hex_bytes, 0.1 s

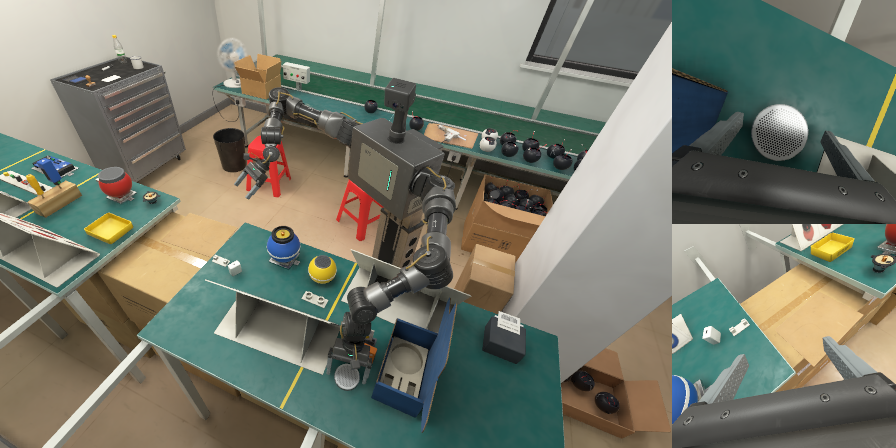R -370 950 1212, -61 64 -46, -60 0 80, 104. L 95 1102 461, -8 94 -33, -97 0 23, 108. Base. Camera 1140, 4 68 73, 100 -5 0

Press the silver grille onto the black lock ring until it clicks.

8008008008008008000EC7D07F882D8008008001FD800800800
